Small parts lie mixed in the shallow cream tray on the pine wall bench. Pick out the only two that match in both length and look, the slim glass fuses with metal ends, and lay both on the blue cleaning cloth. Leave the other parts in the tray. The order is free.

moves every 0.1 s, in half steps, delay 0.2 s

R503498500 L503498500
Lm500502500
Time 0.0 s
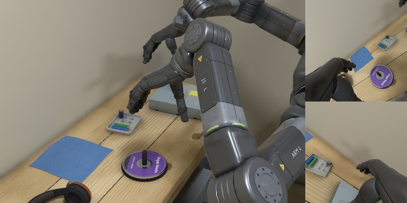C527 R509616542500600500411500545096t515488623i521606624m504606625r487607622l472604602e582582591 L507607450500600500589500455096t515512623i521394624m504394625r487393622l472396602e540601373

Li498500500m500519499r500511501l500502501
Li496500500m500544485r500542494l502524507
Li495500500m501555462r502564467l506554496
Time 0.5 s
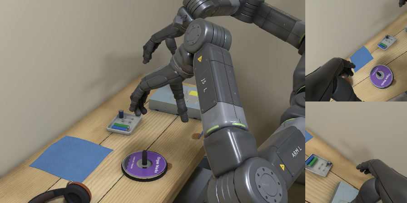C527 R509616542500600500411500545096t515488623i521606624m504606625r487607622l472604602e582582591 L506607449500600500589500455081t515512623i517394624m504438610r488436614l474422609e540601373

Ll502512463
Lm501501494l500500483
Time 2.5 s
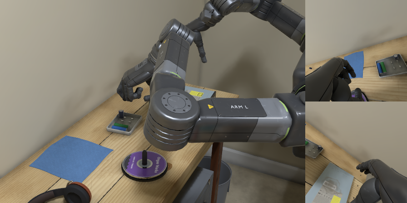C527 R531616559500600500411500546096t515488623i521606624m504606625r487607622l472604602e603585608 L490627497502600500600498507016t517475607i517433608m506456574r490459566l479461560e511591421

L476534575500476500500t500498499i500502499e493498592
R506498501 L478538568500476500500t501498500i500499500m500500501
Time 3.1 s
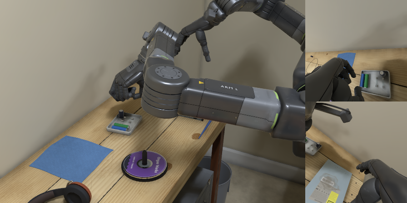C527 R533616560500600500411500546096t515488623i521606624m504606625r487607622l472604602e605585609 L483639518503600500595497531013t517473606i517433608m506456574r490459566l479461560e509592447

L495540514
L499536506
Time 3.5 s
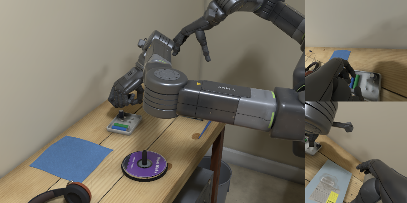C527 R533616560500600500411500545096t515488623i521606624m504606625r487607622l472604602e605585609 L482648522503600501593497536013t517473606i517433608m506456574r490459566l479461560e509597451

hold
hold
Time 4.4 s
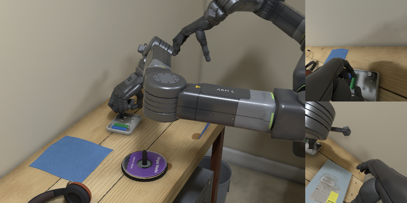C527 R533616560500600500411500545096t515488623i521606624m504606625r487607622l472604602e605585609 L482650522503600502593497536013t517473606i517433608m506456574r490459566l479461560e509599451

hold
L502502499
L502506499e500500503
L502510499e500500503
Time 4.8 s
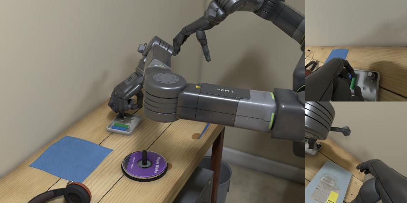C527 R533616560500600500411500545096t515488623i521606624m504606625r487607622l472604602e605585609 L482650522503600502593497536013t517473606i517433608m506456574r490459566l479461560e509599451

L502510499
L502510499499500498500
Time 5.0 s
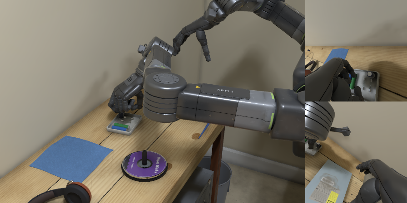C527 R533616560500600500411500545096t515488623i521606624m504606625r487607622l472604602e605585609 L482651522503600502593497536013t517473606i517433608m506456574r490459566l479461560e509599451

L502510499
L502510499
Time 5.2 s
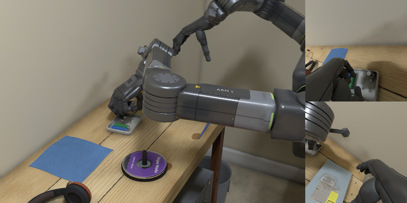C527 R533616560500600500411500546096t515488623i521606624m504606625r487607622l472604602e605585609 L482652522503600501593497536013t517473606i517433608m506456574r490459566l479461560e509599451

L502510499
L502508499
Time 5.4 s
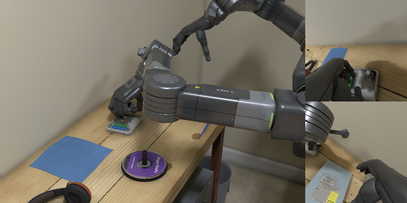C527 R533616560500600500411500545096t515488623i521606624m504606625r487607622l472604602e605585609 L482654522504600501593496536013t517473606i517433608m506456574r490459566l479461560e509600452

L500508497
L500508497
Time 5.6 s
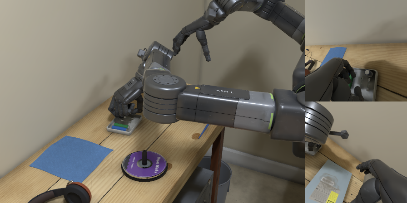C527 R533616560500600500411500545096t515488623i521606624m504606625r487607622l472604602e605585609 L482655522504600501593496536013t517473606i517433608m506456574r490459566l479461560e509600452

L500510497
L502510499
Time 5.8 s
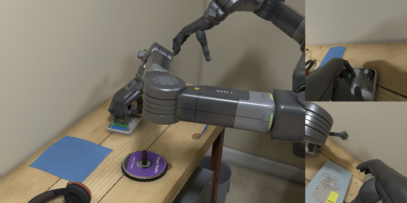C527 R533616560500600500411500545096t515488623i521606624m504606625r487607622l472604602e605585609 L482656522504600501593496536013t517473606i517433608m506456574r490459566l479461560e509601452

L502510499
L502508499
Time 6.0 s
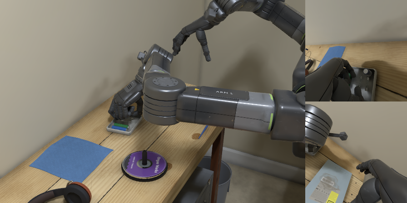C527 R533616560500600500411500545096t515488623i521606624m504606625r487607622l472604602e605585609 L482657522504600501593496536013t517473606i517433608m506456574r490459566l479461560e509602452

L502508499
L502510499
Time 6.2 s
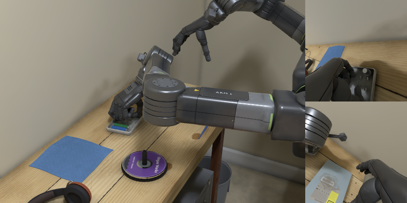C527 R533616560500600500411500545096t515488623i521606624m504606625r487607622l472604602e605585609 L482658522504600501593496536013t517473606i517433608m506456574r490459566l479461560e509602452

L502510499
hold
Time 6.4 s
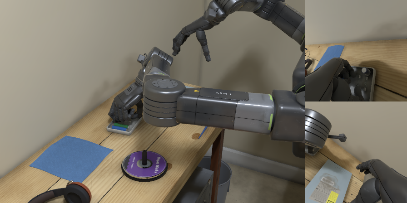C527 R533616560500600500411500545096t515488623i521606624m504606625r487607622l472604602e605585609 L482659522504600501593496536013t517473606i517433608m506456574r490459566l479461560e509603452

hold
L500502497498500507500t500497500i500504500
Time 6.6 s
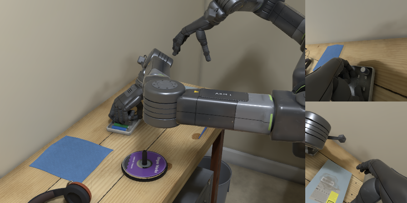C527 R533616560500600500411500545096t515488623i521606624m504606625r487607622l472604602e605585609 L482660522504600501593496536013t517473606i517433608m506456574r490459566l479461560e509603452

L499504496495500511500t500495500i500505500
Li500505500
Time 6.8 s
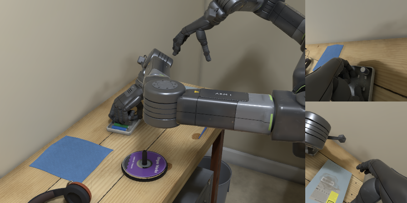C527 R533616560500600500411500545096t515488623i521606624m504606625r487607622l472604602e605585609 L482660522504600501593496536013t517473606i517433608m506456574r490459566l479461560e509603452

R500498497 L499506496498500504500i501505500
Li501505500
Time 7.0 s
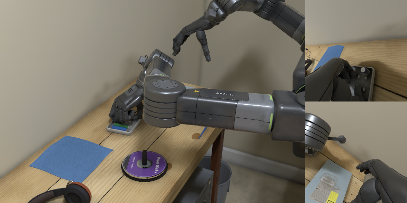C527 R534616560500600500411500545096t515488623i521606624m504606625r487607622l472604602e605585609 L481659522500600500593500536011t517472607i518437608m506456574r490459566l479461560e509603452

L500504497t500498500i501505500
Lt500498500i500505500
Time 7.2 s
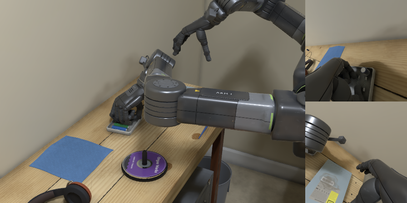C527 R533616560500600500411500545096t515488623i521606624m504606625r487607622l472604602e604585609 L481660522500600499593501536006t517468606i518439608m506456574r490459566l479461560e509604452

Lt500497500i500505500
Lt500497500i500505500
